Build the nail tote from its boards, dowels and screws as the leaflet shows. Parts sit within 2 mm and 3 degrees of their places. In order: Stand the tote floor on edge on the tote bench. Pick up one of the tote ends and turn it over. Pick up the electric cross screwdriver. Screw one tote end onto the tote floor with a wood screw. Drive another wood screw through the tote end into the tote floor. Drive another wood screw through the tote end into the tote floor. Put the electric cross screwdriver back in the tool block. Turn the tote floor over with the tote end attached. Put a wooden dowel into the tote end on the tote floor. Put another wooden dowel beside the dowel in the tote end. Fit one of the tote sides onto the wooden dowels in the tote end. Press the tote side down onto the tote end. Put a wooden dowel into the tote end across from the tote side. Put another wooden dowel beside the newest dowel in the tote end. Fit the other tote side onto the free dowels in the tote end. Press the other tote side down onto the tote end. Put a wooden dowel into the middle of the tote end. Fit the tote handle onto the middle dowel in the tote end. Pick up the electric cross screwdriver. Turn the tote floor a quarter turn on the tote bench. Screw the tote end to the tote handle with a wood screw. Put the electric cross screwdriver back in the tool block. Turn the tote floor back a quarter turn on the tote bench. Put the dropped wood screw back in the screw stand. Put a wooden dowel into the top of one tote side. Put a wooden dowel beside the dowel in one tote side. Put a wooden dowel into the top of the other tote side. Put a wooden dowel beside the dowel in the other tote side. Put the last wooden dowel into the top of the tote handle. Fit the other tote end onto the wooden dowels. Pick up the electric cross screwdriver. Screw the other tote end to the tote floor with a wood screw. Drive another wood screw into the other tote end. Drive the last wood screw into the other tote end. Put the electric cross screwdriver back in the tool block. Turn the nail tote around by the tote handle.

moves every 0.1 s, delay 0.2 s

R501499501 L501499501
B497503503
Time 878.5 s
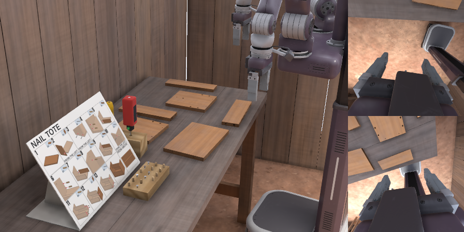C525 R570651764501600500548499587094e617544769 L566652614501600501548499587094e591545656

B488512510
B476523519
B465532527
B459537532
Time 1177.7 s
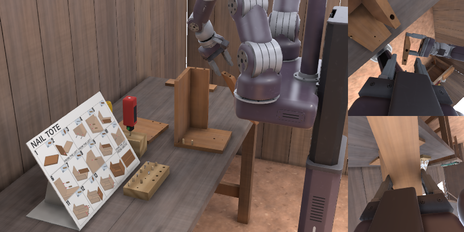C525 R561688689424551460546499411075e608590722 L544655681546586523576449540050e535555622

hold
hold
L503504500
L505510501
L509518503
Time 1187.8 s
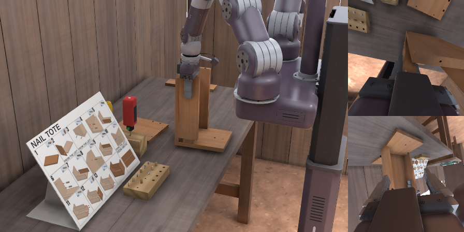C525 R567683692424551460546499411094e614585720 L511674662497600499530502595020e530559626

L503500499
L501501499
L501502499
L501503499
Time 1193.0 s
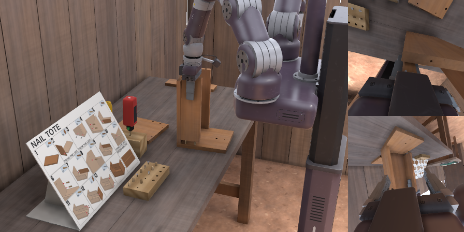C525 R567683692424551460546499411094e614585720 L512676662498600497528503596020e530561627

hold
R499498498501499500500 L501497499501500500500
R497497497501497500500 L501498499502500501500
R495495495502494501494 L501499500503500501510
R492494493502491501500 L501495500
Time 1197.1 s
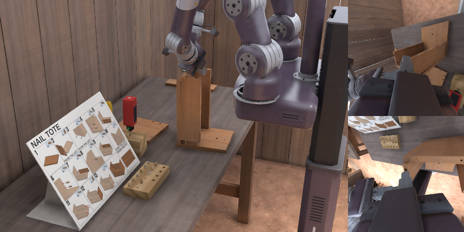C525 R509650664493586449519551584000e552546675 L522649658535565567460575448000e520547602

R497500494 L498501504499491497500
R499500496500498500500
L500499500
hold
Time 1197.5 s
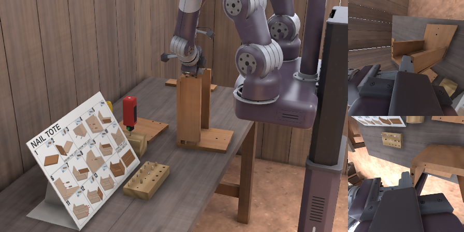C525 R507651661495587450509550586000e550546674 L520650661527565571477576439000e521547603

hold
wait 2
R502498500 L502499500
hold
hold
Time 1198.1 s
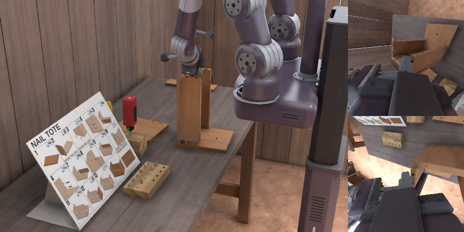C525 R507650661495587450509550586000e550546674 L519650661527565571476576440000e521547603

hold
R500503500500501500500 L500503501
R499507500 L500507502499500499500
R499508500 L500510502498500499500
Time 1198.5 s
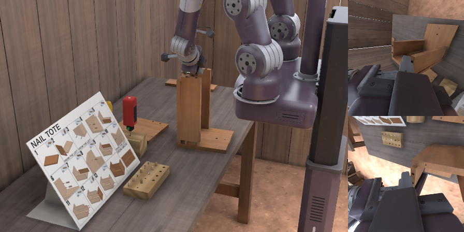C525 R507651661495587450509550586000e550547674 L520650661527565571476576440000e521548603

R499507500500501499500 L500510501498500499500
R500506499 L500507500
R501504499 L501505499
R501504499 L501506499
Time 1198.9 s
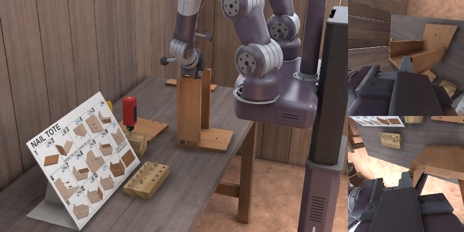C525 R506654661495586450511550586000e548549675 L519654662528566570478575438000e519550605

hold
hold
hold
R499505500 L499507500
R499508500 L499509500
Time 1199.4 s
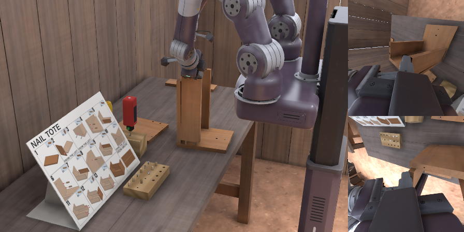C525 R507654661495586450510550586000e548549675 L520654662528565571478576439000e519551606

R499510500 L499510500
R499511500 L499511500
R498512500 L498512501
R497513501 L497513501
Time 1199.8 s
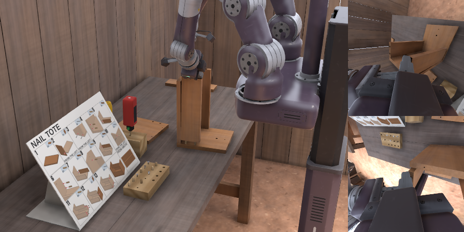C525 R507654661494586450510551586000e548549675 L520654662528564571478577440000e518551606

hold
hold
R498512501 L498512501
L498513501
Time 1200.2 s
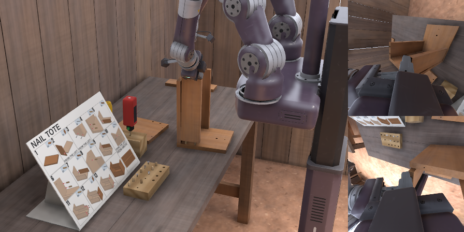C525 R507654661494586449510551586000e547550675 L520654662529564572478577440000e518552606

R498513500
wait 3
R499513501 L499513501
R501513500 L501513500
R502513499 L502513500
R503513499 L503513499
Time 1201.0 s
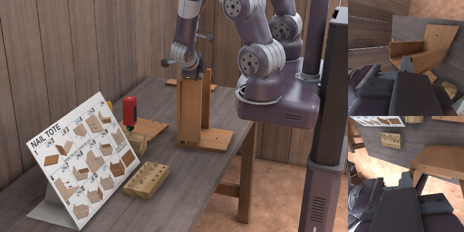C525 R507654661494586449510551586000e547550675 L520654662528564572478577440000e518552606

R501513500 L501513500
R497513501 L497513502496500500500
R494513502 L495513502
R493513502 L493513503
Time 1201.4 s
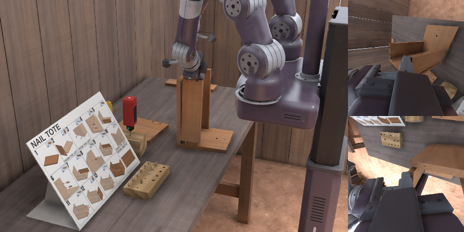C525 R508654661494586449510551586000e548549675 L521655662528564572477577440000e518552606

R495513502 L496514502
R500514501 L500514501
R503514500 L503514500
R503513499 L503514500
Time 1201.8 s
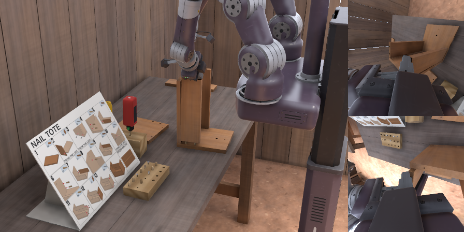C525 R507655661494586449510551585000e547550676 L520655662529564572478577440000e517552606

R501513500
R498514501 L498513501
R495514502 L495514502
R494513503 L494514503
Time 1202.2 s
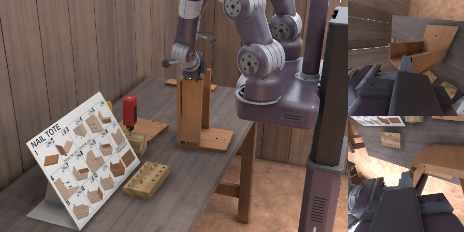C525 R507655661494586449510551585000e548549675 L521655662528564572477577440000e518552606

R495513502
R499514501 L499514501
R502514500 L502514500
R503514500 L503514500
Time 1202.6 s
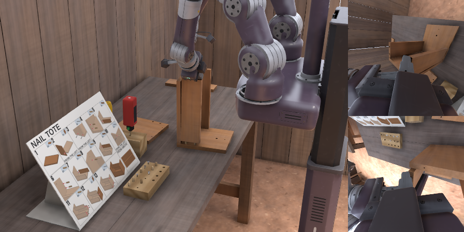C525 R507655661494586449510551585000e547550676 L520655662529564572478577440000e517552606

hold
R498514501 L498514502
R496514502 L496514502
R494514503 L494514503
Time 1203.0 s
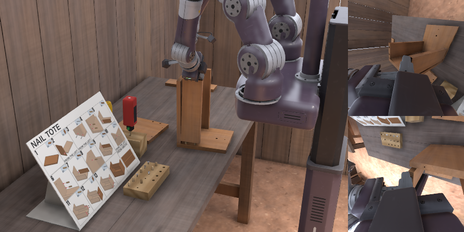C525 R507655661494586449510551585000e547550675 L521655662528564572477577441000e518552606

R495513502 L495514503
R499514501 L499514501
R502514500 L502514500
R503514500 L504514500
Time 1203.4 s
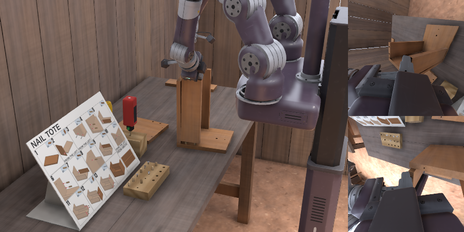C525 R507655661494586449510551585000e547550676 L520655662529564572478577440000e517553606

L502514501
R498514501 L498514502
R496514502 L496514502
R494514503 L494514503
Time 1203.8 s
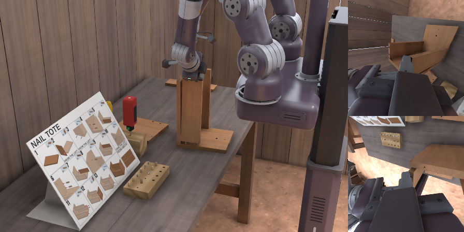C525 R507655661494586449510551585000e547550675 L521655662528564572477577441000e518552606

R495514503 L495514503
R499514501 L499515502
R502514500 L502515501
R503514500 L503514500
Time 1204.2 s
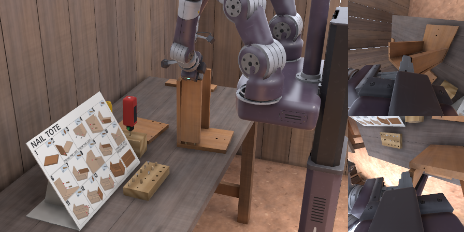C525 R507655661494586449510551585000e547550676 L520655662529564572478577441000e517553606

hold
R499514501 L499514502
R496514502 L496514503
R494514503 L494514503
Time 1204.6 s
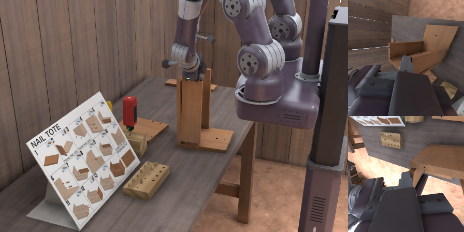C525 R507655661494586449510551585000e547550675 L521655662528564572477577441000e518552606

R495514502 L496514503
R499514501 L499515502
R502514500 L502515501
R503514500 L503514500
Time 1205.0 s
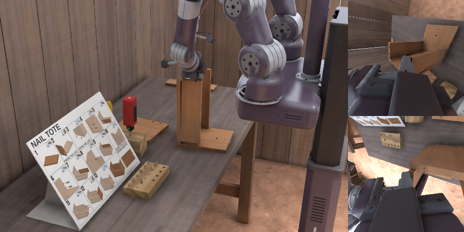C525 R507655661494586449510551586000e547550676 L520655662529564572477577440000e517553606

L502514501
R499514502 L499514502
R496514502 L496514503
R494514503 L494514503
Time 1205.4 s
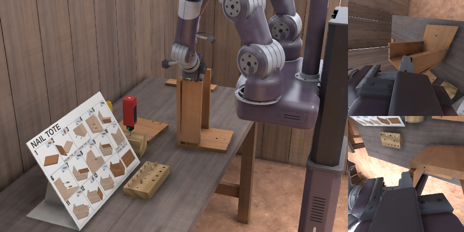C525 R507655661494586449510551585000e547550676 L521655662528564572477577441000e518553606

R496514502 L496514503
R499514501 L499515502
R502514500 L502515501
R503514500501500499500 L503514500
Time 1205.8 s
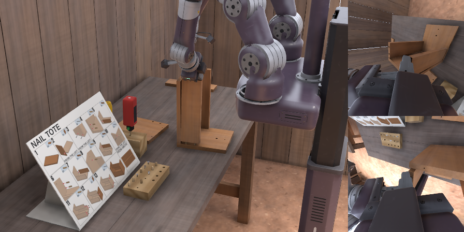C525 R507655661494586449510551585000e547550676 L520655662529564572477577440000e517553606

L502514501
R499515502 L499514502
R496514502 L496514503
R494514503 L495514503
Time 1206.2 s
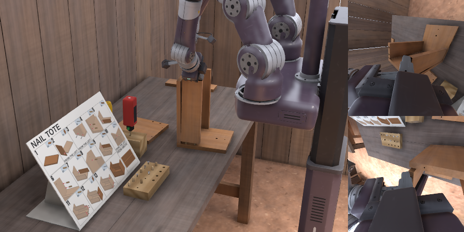C525 R507655661494586449510551585000e547550676 L521655662528564572477577441000e517553606

R494514503 L494514503
R494514503 L494515503
L495515503
hold
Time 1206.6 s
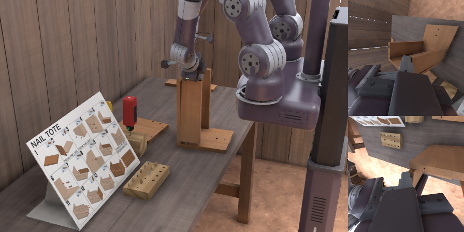C525 R507655661494586449510551585000e546551676 L520655662529564572478577440000e517553606

L496514503
hold
hold
hold
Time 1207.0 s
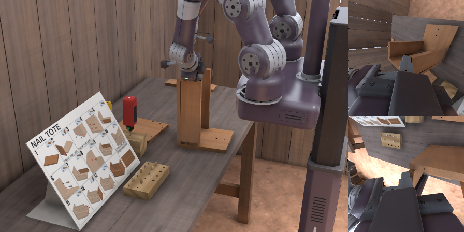C525 R506655661495586449510551585000e546551676 L520655662529564571478577440000e516553606

R498514502 L498514502
R502514501 L502514501
R504514500 L504514500
R504514500 L504514500
hold
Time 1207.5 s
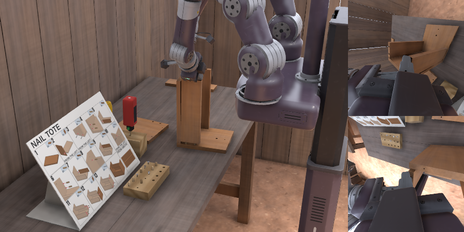C525 R507655661494586449510551585000e547550676 L520656662529564572478577440000e517553606

R499514501 L499514502
R496514502 L496514503
R495514503 L495514503
hold
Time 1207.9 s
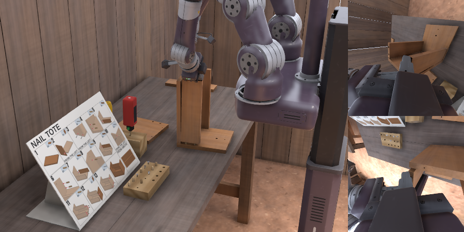C525 R507655661494586449510551585000e547550676 L520656662528564572477577440000e517553607

R499514502 L499514502
R502514501 L502515501
R503514500 L503515500
L502514501
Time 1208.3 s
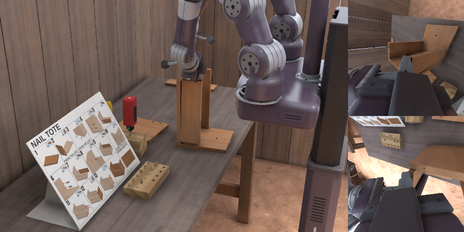C525 R507655661494586449510551585000e547550676 L520656662529564572477577441000e517553607

R499514502 L499514502
R497514502 L497514503
R495514503 L495514503
hold
